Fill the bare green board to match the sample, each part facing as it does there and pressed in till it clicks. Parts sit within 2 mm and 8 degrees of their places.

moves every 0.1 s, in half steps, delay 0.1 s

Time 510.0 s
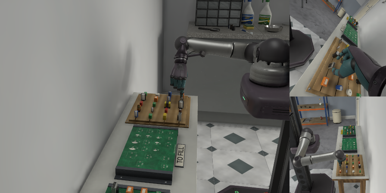C523 R542632573499600496483496402021t515522624i516572625m506544575r490540566l479539560e631591597

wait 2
R503508501
R503520503500498500500
R503526503
R503526501t500504500i500497500
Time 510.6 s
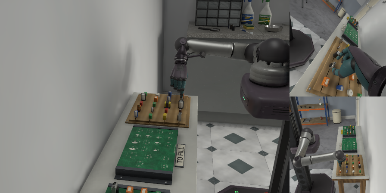C523 R543634573500600496483496402021t515522624i516572625m506544575r490540566l479539560e631591597

R502520499
R501514497t500504500e500514496
R501508497t499503500i499497500
Rt499503500
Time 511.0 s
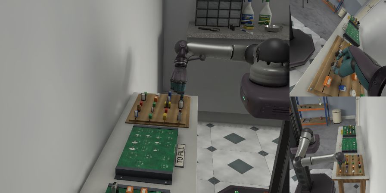C523 R543637573500600496483496401016t515525624i516570625m506544575r490540566l479539560e631593596

Rt500503500i500497500
Rt500503500i500497500
Rt500503500i500497500
Rm500500499l500500499
R502492499t501508498i501492498m500500497r500500497l500500498
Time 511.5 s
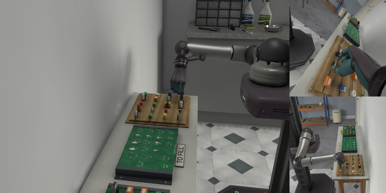C523 R543637573500600496483496401012t515528624i515567625m506544575r490540566l479539560e631594596

R502482499t501514496i502486496l501500497
R498458494m500500497r500500497
R493432490t501515496i502485496m500500497r500500497l501501497e491468510
R479426468m500500497r500500497e477468512
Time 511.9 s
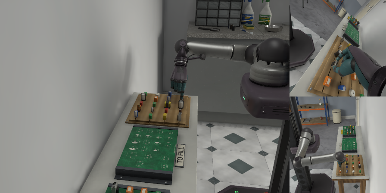C523 R543635573500600496483496401010t515530624i515566625m507544571r490540563l479539557e631592596

R456440434i502486496m500500497r500500497l500500498e453478512
R437464405m500500497r500500497l500500498e430486511
R425482387e416490508
R420492382m500500497r500501498l500501498e406494504
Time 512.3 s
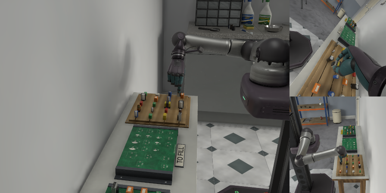C523 R537625565500600497483497401010t515530624i515566625m507544567r490540560l479540554e625588598

R420496380e402498499
R420498380501502502500e395496493
R421500377m500501498r500501498l500501499e392496488
R421500377e387492481
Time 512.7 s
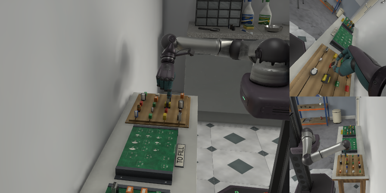C523 R524624547500600497483497401010t515530624i515566625m507544565r490541558l478541552e609587598

R421500379e384492474
R420498380r499502499l500500499e384490468
R420498380e382490460
R422500381e383490452
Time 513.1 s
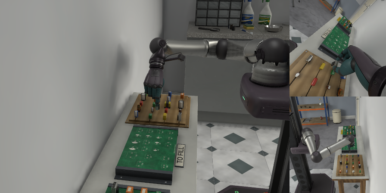C523 R511624527500600497483497402010t515530624i515566625m507545563r490542556l478542551e590586595

R424502385e390492447
R435506400e406494449
R449510422e429498457
R467514449e454502470
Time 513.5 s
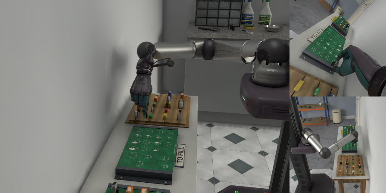C523 R498625509500600497483497402010t515530624i515566625m507545563r490543556l478542551e572584587

R484516474e478506484
R495516489e492510492
R501514497
R502512499
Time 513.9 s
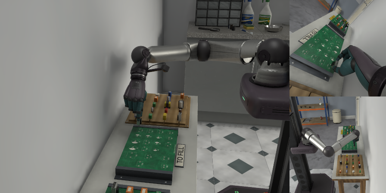C523 R494627503499600497483497402010t515530624i515566625m507545563r490543556l478542551e567584583

hold
R502504499
hold
hold
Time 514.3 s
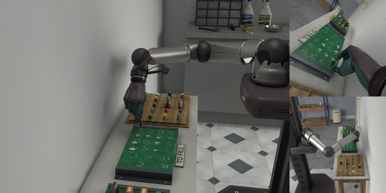C523 R494629502499600497483497402010t515530624i515566625m507545563r490543556l478542551e567585583

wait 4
R501498502
hold
hold
hold
R501506502
R502514504497500499500
R502518504
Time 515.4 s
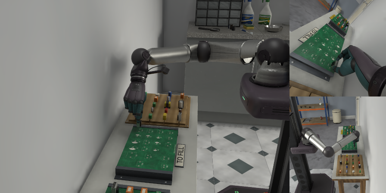C523 R494629503499600497483497402010t515530624i515566625m507545563r490543556l478542551e567585583

R501516502
R502514499
R502512499
R502512499
